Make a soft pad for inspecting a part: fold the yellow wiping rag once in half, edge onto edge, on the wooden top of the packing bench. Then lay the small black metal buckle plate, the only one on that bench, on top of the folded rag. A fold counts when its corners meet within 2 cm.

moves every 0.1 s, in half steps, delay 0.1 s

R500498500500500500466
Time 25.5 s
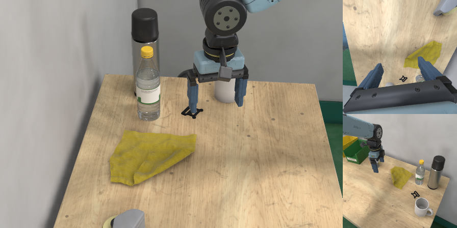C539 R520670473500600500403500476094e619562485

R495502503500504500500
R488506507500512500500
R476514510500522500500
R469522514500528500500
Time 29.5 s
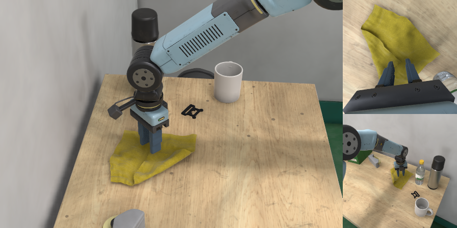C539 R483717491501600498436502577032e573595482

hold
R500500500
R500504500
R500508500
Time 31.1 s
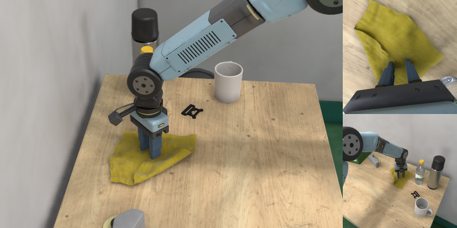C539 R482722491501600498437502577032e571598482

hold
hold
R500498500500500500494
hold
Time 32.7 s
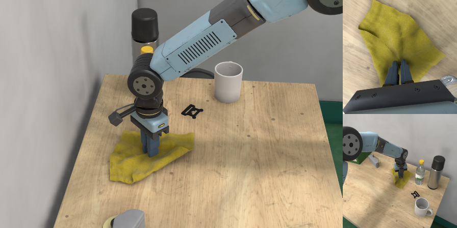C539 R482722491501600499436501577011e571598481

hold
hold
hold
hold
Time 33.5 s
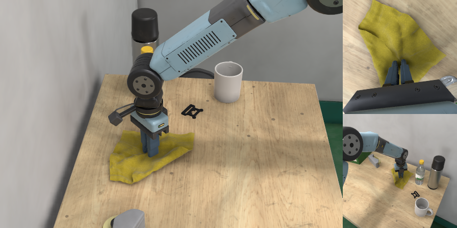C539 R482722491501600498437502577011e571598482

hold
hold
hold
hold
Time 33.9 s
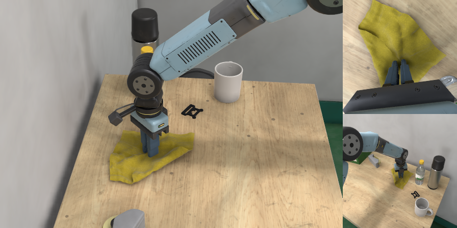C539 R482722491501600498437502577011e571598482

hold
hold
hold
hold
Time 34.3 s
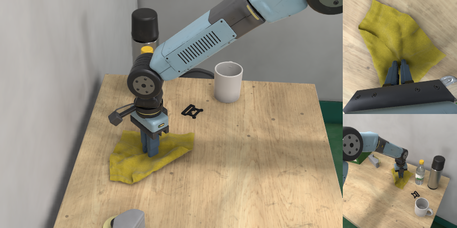C539 R482722491501600498437502577011e571598482

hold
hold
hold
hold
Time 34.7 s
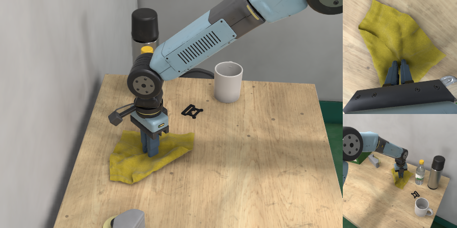C539 R482722491501600498437502577011e571598482

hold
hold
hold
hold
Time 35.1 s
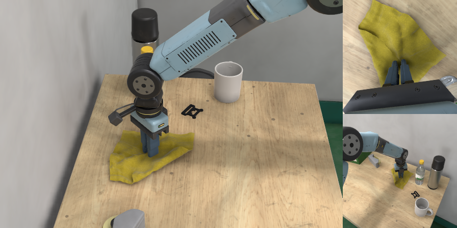C539 R482722491501600498437502577011e571598482

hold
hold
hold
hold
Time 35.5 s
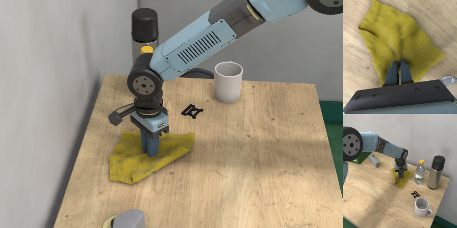C539 R482722491501600498437502577011e571598482

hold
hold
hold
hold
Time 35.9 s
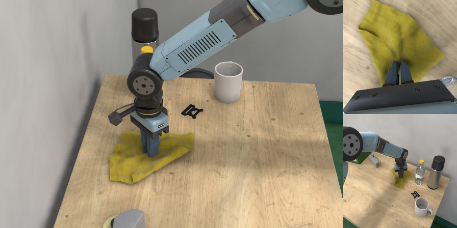C539 R482722491501600498437502577011e571598482

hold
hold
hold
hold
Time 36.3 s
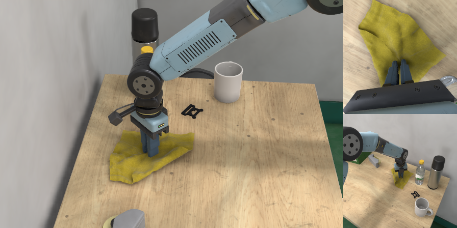C539 R482722491501600498437502577011e571598482

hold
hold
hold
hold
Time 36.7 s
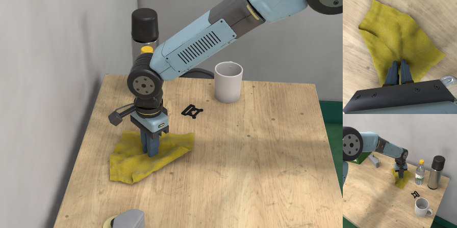C539 R482722491501600498436502577011e571598482

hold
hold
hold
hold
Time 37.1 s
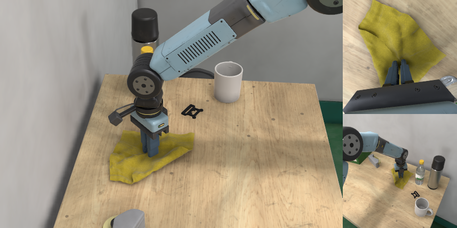C539 R482722491501600498436502577011e571598482

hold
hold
R500500500500500500496
hold
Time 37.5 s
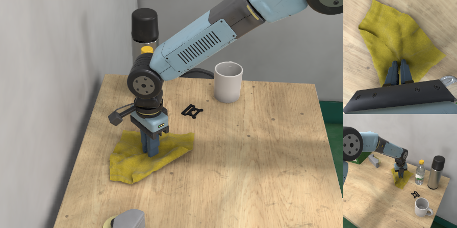C539 R482722491501600498436502577011e571598482

hold
R501500498500500500504
hold
hold
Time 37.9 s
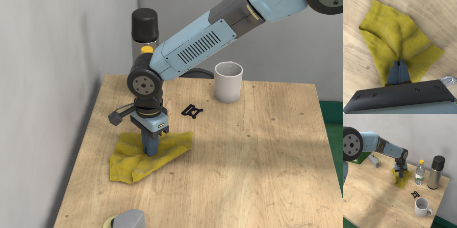C539 R482722491501600498437502577005e571598482

R500500500502500501495
hold
R500500500500500500500
hold
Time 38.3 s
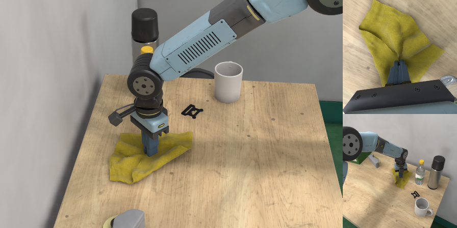C539 R482722491501600499436501577002e571598481

hold
hold
R501500498500500500512
hold
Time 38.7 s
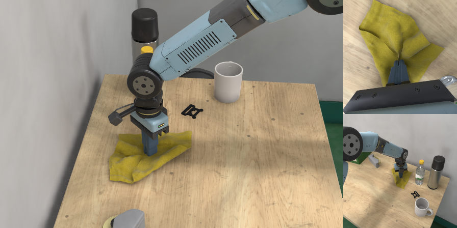C539 R482722491501600499436502577002e571598481

hold
hold
hold
hold
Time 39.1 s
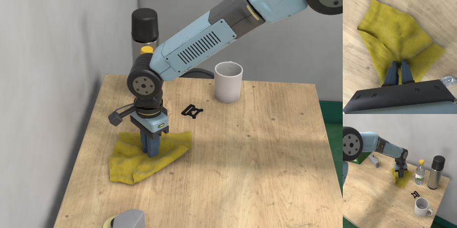C539 R482722491501600499436502577014e571598481

R500500500500500500510
hold
R502500499
hold
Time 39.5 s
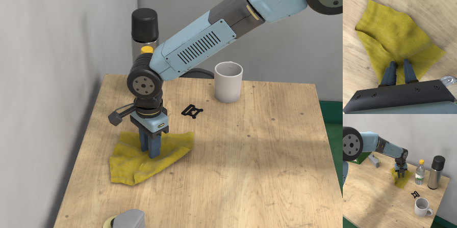C539 R482722491501600499436502577024e571598481

R501500498500500500510
hold
hold
hold
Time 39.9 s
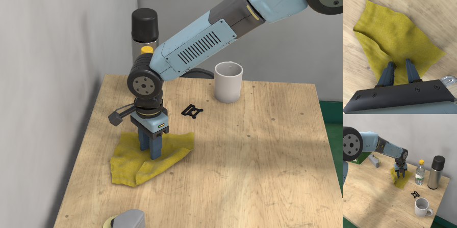C539 R482722491501600498436502577033e571598481

R502500499500500500507
R504500495
R504500493500500500506
R506500493
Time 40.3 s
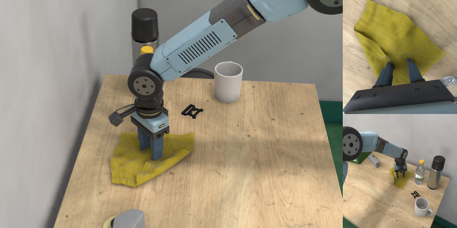C539 R483722490501600498436502577045e571598481

R506500495
hold
hold
hold
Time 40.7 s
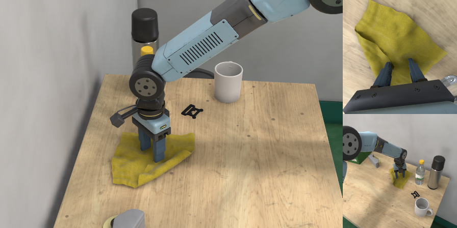C539 R484722489501600499436502577046e572597481

R501496498508500507497
R502492494519500514490
R505492491520500516489
R506494493517500513481
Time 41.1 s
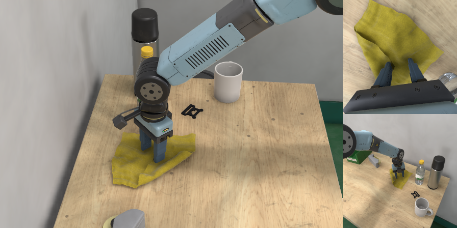C539 R484721489495600507437492577040e574595476

R506496493
R507498490503500503488
R507500492
R507500490500500500483
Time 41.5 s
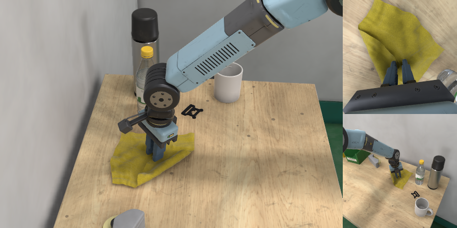C539 R485721487490599512437484576015e577593470

R510500488
R510500488
R507498492
hold
